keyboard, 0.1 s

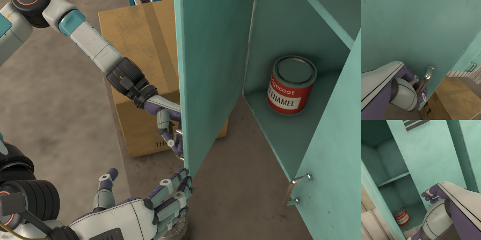R -68 475 258, 23 39 89, 96 -22 -16, 93, tips 15 -10 122, 21 103 119, 4 105 123, -13 105 119, -28 101 98. L -31 706 453, 12 44 -89, -99 1 -13, 0, tips 14 -44 121, 21 -50 120, 6 -49 121, -13 -54 120, -28 -50 106. Camera 1231, -3 80 60, 100 4 0

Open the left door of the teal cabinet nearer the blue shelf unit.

L> a6 w5 e1
